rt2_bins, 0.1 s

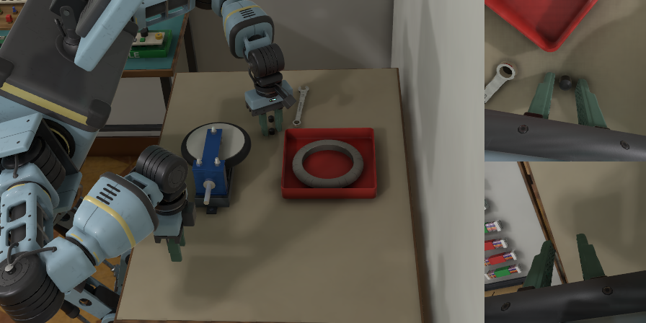R 359 -340 167, 0 0 -100, 1 100 0, 30. L 498 209 15, 0 -1 -100, -89 -46 0, 28. Base. Camera 679 -1379 1322, -12 74 -66, 99 9 -9

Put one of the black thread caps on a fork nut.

0 128 128 128 128 128 128 186 128 128 128 129 127 128 255 128 128 128
